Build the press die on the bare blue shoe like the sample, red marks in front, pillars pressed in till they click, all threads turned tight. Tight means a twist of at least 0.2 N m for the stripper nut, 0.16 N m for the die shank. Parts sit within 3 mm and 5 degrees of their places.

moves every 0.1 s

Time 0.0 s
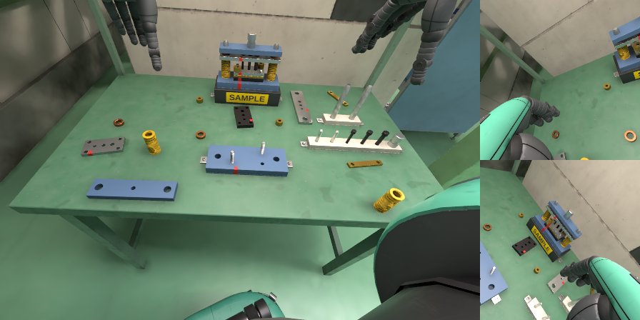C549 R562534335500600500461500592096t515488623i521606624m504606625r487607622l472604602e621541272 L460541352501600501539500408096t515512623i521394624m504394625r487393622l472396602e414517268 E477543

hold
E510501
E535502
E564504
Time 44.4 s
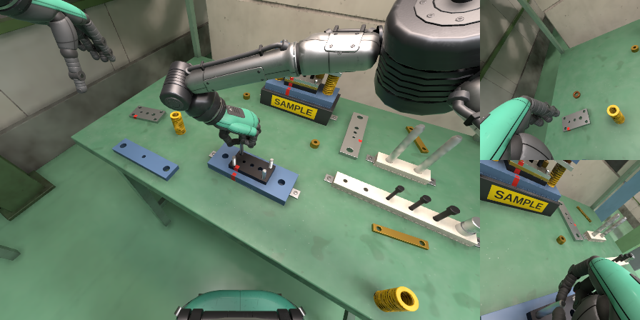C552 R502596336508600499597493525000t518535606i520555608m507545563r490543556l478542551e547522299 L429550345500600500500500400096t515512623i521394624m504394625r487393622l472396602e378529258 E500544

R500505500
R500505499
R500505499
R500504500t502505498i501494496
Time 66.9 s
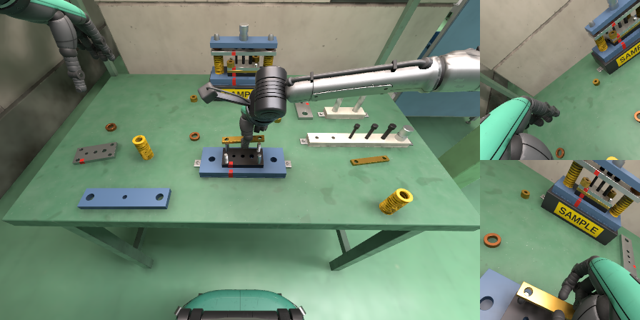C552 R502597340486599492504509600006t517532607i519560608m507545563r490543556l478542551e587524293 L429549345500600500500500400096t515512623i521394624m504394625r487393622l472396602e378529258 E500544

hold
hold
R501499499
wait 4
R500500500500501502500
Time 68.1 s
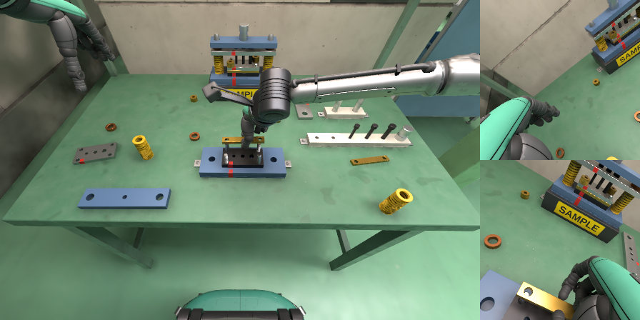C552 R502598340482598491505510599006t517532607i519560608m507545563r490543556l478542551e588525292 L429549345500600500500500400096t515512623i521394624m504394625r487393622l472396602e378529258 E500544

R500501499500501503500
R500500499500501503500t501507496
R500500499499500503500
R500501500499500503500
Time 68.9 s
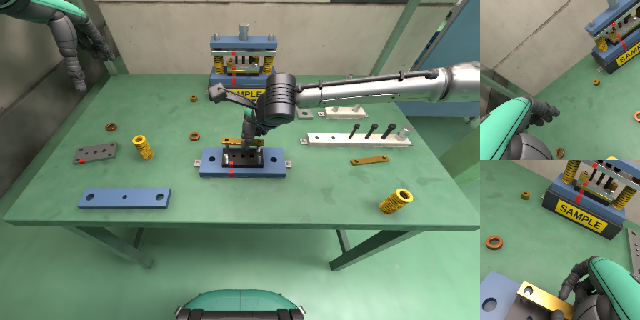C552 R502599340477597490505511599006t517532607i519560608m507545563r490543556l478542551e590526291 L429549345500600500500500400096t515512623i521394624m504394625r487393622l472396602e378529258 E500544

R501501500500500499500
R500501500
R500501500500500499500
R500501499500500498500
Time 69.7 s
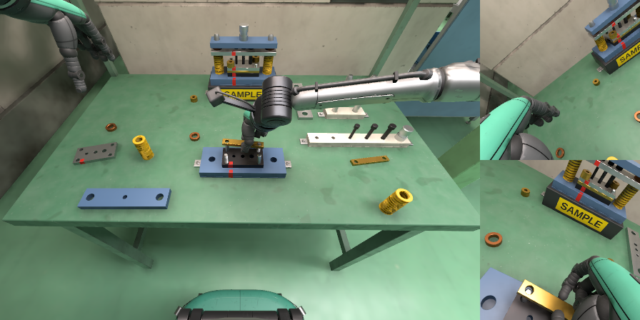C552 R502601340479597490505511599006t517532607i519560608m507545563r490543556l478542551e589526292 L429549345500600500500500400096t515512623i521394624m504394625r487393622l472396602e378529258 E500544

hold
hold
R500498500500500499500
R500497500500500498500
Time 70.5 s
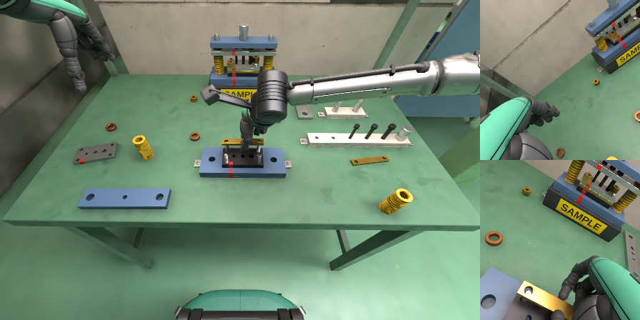C552 R502599339484598490504511599006t517532607i519560608m507545563r490543556l478542551e587525293 L429549345500600500500500400096t515512623i521394624m504394625r487393622l472396602e378529258 E500544

R500497500499499498500
hold
R500500500
R500501500
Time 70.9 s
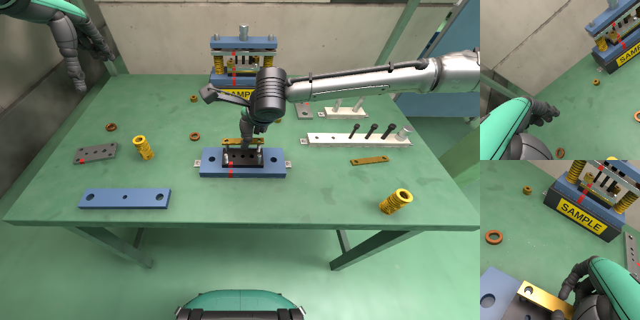C552 R502599340486598489504512599006t517532607i519560608m507545563r490543556l478542551e586524293 L429549345500600500500500400096t515512623i521394624m504394625r487393622l472396602e378529258 E500544

R499501499
R499501498
R501501499
hold
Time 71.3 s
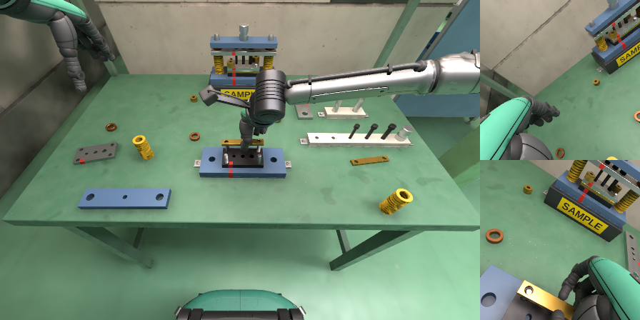C552 R502599339486598489504512599006t517532607i519560608m507545563r490543556l478542551e586525293 L429549345500600500500500400096t515512623i521394624m504394625r487393622l472396602e378529258 E500544

R502500500
R501501500
R500501500500500499500
R499500500500500498500
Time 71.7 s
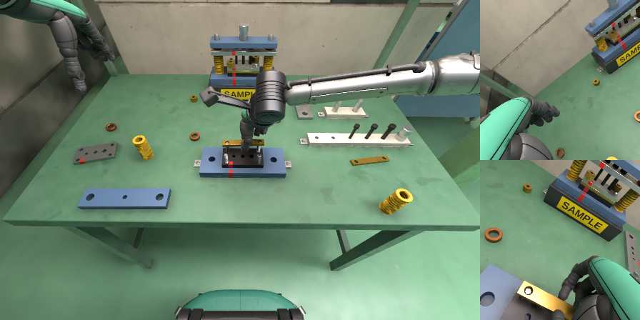C552 R502600340487598489504512599006t518532607i519560608m507545563r490543556l478542551e586525293 L429549345500600500500500400096t515512623i521394624m504394625r487393622l472396602e378529258 E500544

R499500500500500497500
R500501500
R500501499
hold
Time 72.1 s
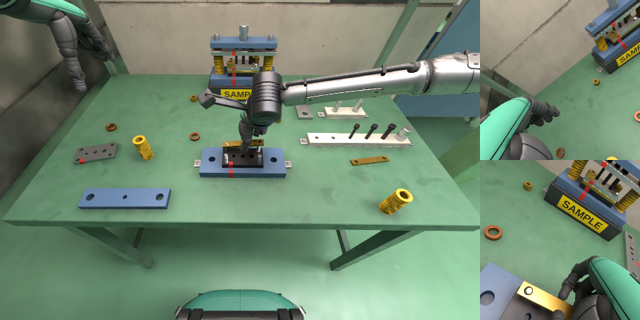C552 R502600339489599489504512599006t517532607i519560608m507545563r490543556l478542551e585525294 L429549345500600500500500400096t515512623i521394624m504394625r487393622l472396602e378529258 E500544

hold
hold
R500499500501500501500
R500498500501500502500
R500498500500500503500
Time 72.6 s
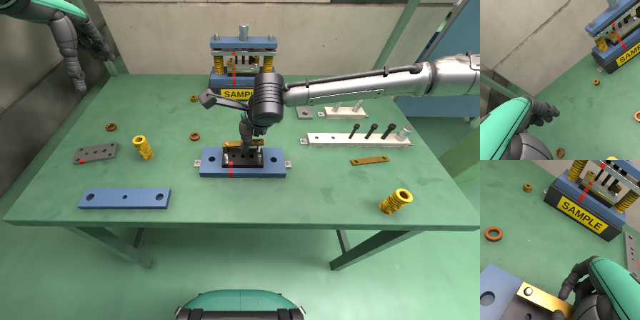C552 R502600339487599490504511599006t517532607i519560608m507545563r490543556l478542551e586525294 L429549345500600500500500400096t515512623i521394624m504394625r487393622l472396602e378529258 E500544

R501498500500500503500
R501498500500500503500
R501497500500500503500
R501497500500500504500
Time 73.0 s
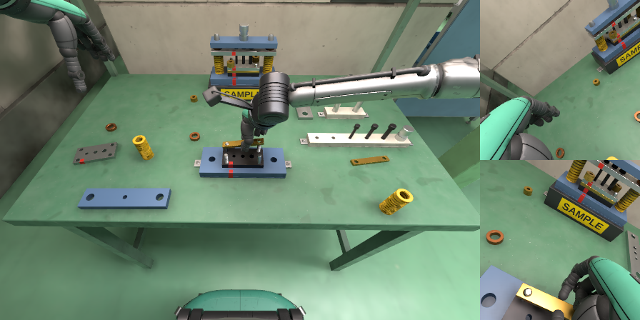C552 R502600339482598489503512599006t518532607i519560608m507545563r490543556l478542551e588526292 L429549345500600500500500400096t515512623i521394624m504394625r487393622l472396602e378529258 E500544

R501496500500500504500
R501496500500500503500
R501496500500500503500
R501497500500500503500
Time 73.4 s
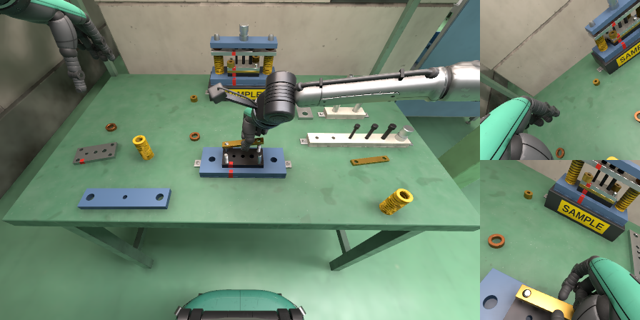C552 R502599339478597489503512599006t518532607i519560608m507545563r490543556l478542551e590526291 L429549345500600500500500400096t515512623i521394624m504394625r487393622l472396602e378529258 E500544

R501497500500500503500
R501498500500500503500
hold
R500499500
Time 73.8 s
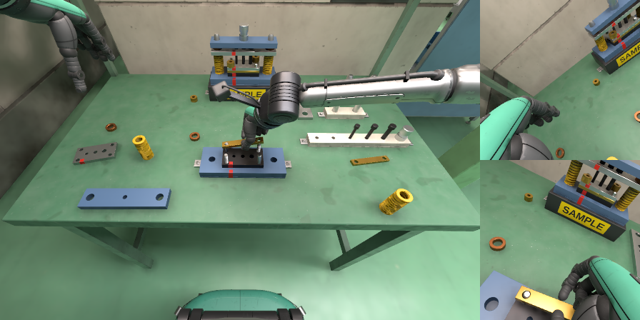C552 R502599340474596489502512599006t518532607i519560608m507545563r490543556l478542551e592527291 L429549345500600500500500400096t515512623i521394624m504394625r487393622l472396602e378529258 E500544

R500500499
hold
R501501499
Re500498500
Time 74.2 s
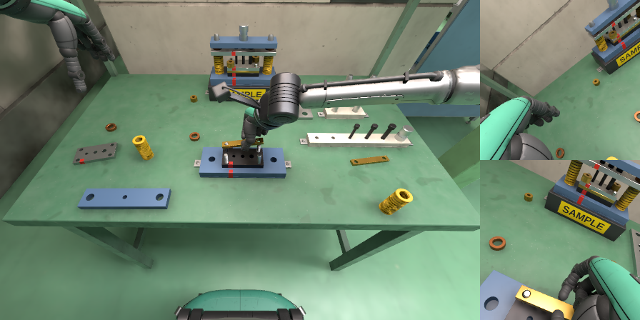C552 R502599340474596489502512599006t518532607i519560608m507545563r490543556l478542551e592527291 L429549345500600500500500400096t515512623i521394624m504394625r487393622l472396602e378529258 E500544

R502501500
R501500500
R500500500
R499500500500500499500
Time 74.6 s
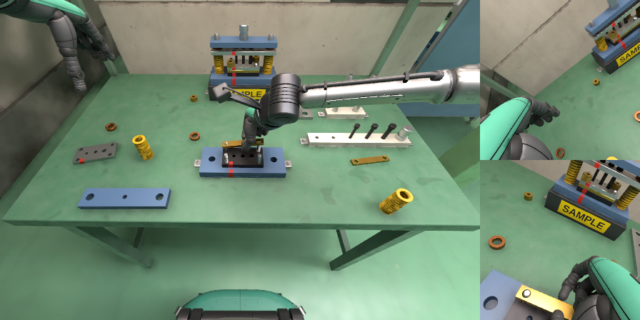C552 R502599340474596489502512599006t518532607i519560608m507545563r490543556l478542551e592527291 L429549345500600500500500400096t515512623i521394624m504394625r487393622l472396602e378529258 E500544

R499501499500500498500
R499501499501500497500
R500501500
R500501500500500500500
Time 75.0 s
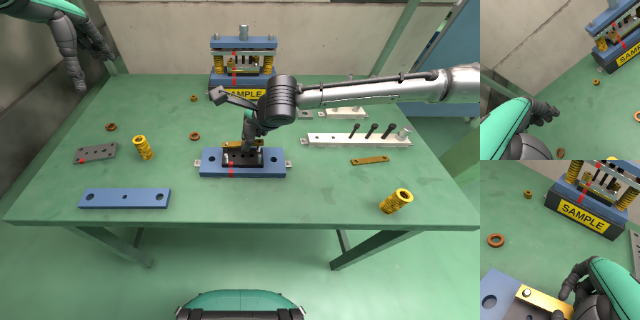C552 R502600340477597490502511599006t518532607i519560608m507545563r490543556l478542551e590527291 L429549345500600500500500400096t515512623i521394624m504394625r487393622l472396602e378529258 E500544

hold
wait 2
R500500500
R500502500
R500504499
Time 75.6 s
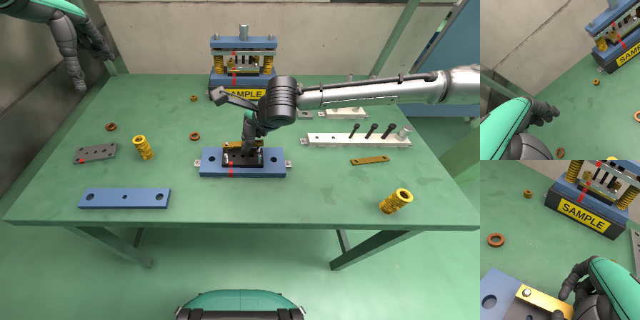C552 R502601340477597489503511599006t518532607i519560608m507545563r490543556l478542551e590527291 L429549345500600500500500400096t515512623i521394624m504394625r487393622l472396602e378529258 E500544

R500505499
R500505500
R500505500t500508495i501492496
R500504500
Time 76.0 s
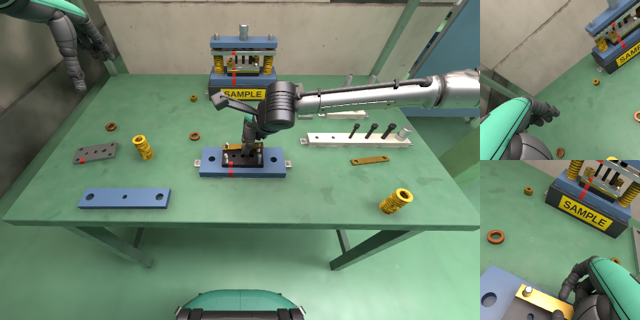C552 R502603340477597489502512599006t518532607i518560608m507545563r490543556l478542551e590528292 L429549345500600500500500400096t515512623i521394624m504394625r487393622l472396602e378529258 E500544

R500504500
R500504500
R500504500
R500503500
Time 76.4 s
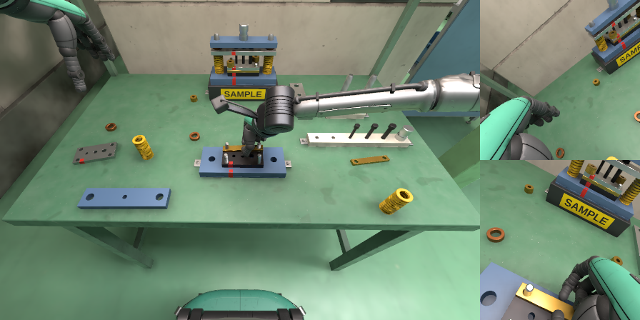C552 R502605340477597489502512599006t517532607i518560608m507545563r490543556l478542551e590529292 L429549345500600500500500400096t515512623i521394624m504394625r487393622l472396602e378529258 E500544

hold
hold
Rt500506497i501494497
R500498500t500502499i500498499
Rt500499500i500501500
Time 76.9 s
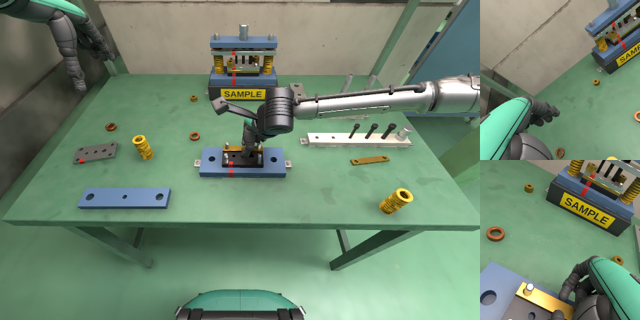C552 R502605340477597489502512599006t517532607i518560608m507545563r490543556l478542551e590530292 L429549345500600500500500400096t515512623i521394624m504394625r487393622l472396602e378529258 E500544

R500497500t500498500
R500490499t500497500i500503500e501492499
R500482499t500493500i499508500m500499505r500500503l501498502e502487498
R500470500t500495500m500499506r500499504l501497503
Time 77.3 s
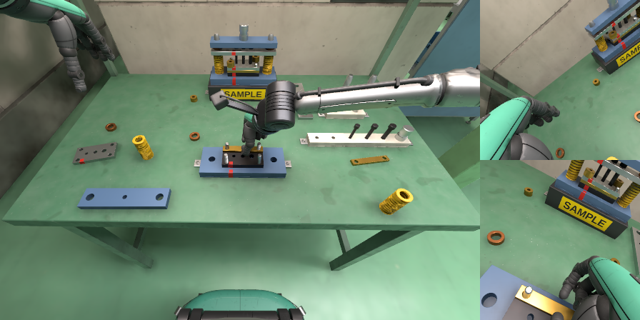C552 R502601340477597490503511599011t517528607i518564608m507545564r490543557l478541552e590527291 L429549345500600500500500400096t515512623i521394624m504394625r487393622l472396602e378529258 E500544

R503463499m500500506r500498507l500498505
R519468499501498498500m500500506r500499504
R537480499502497497500m500500505r500500503l500500503e527489480
R550493498502497496500m500499504r500500502
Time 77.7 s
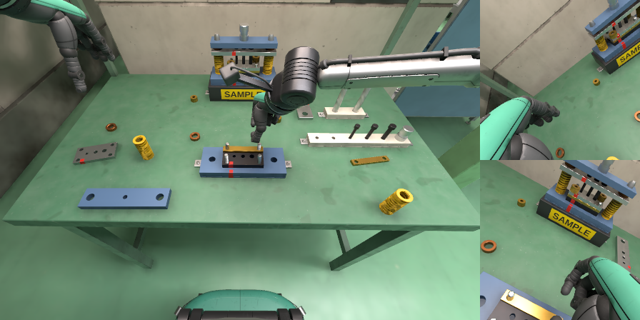C552 R510589340479597491501509600016t517525607i517569608m507544572r490541563l478539557e598521286 L429549345501600500500500400096t515512623i521394624m504394625r487393622l472396602e378529258 E500544

R556502497502497496500r500500502l501500502
R558507497502497496500t500500499r500500502
R558508497502497496500l501500502e533506463
R557508497502497496500r500499501l500500501e530506461
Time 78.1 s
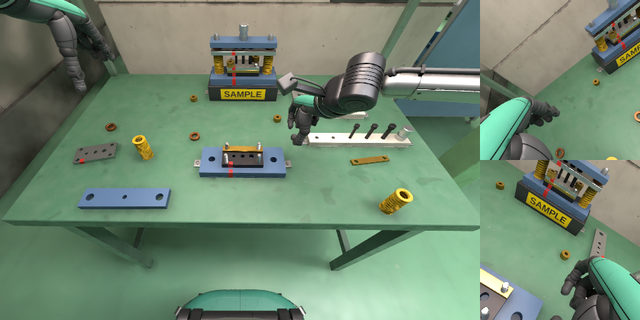C552 R534591339485599493497506600016t517525606i517569608m507543574r490541565l479539559e613523271 L429549345500600500500500400096t515512623i521394624m504394625r487393622l472396602e378529258 E500544

R558507498502497495500r500499501e526508461
R558508498502497495500e523510460
R558508497502497496500
R558508497502497496500
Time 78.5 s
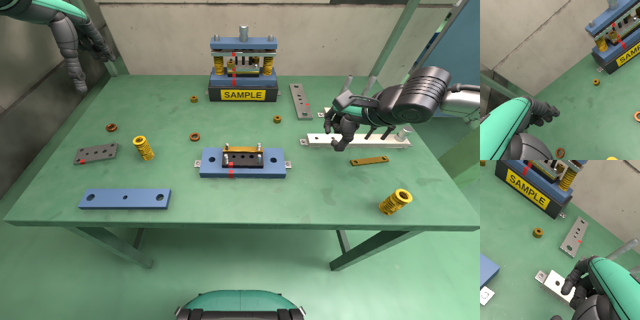C552 R556594338490599496493503600016t517525606i517569608m507543574r490540566l479539559e623528254 L429550345500600500500500400096t515512623i521394624m504394625r487393622l472396602e378529258 E500544

R558509497501497495500
R558509498501497495500
R555510498502497496500
R546516498502497496500
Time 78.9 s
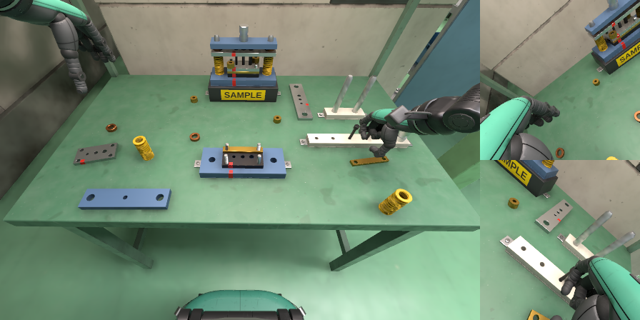C552 R581598338497600498489502599016t517525606i517569608m507543574r490540566l479539559e627533240 L429550345500600500500500400096t515512623i521394624m504394625r487393622l472396602e378529258 E500544

R533521498501498496500
R517521499
R506517500
R500509500
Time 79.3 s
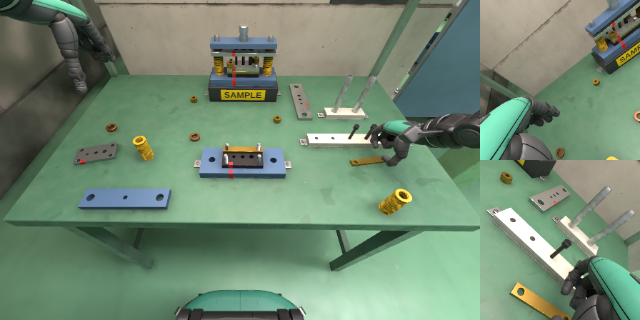C552 R593606337500600499486501599016t517525606i517569608m507543574r490540566l479539559e628534238 L429550345500600500500500400096t515512623i521394624m504394625r487393622l472396602e378529258 E500544

R499502500501500500500
hold
R500500499
hold
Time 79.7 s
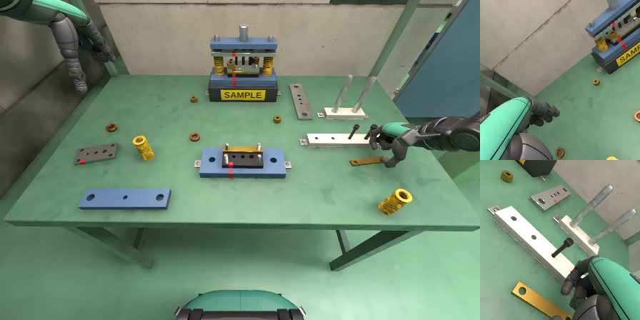C552 R593608337500600500486500599016t517525606i517569608m507543574r490540566l479539559e628534238 L429550345500600500500500400096t515512623i521394624m504394625r487393622l472396602e378529258 E500544

R498503502500499500500
R497506505499498500500
R498514504
R499520501
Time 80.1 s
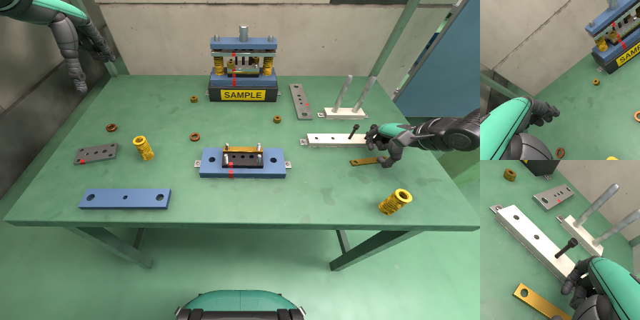C552 R592611339500600499485501599016t517525606i517569608m507543574r490540566l479539559e627534241 L429550345500600500500500400096t515512623i521394624m504394625r487393622l472396602e378529258 E500544

R500520499
R501516500
R500509500
hold
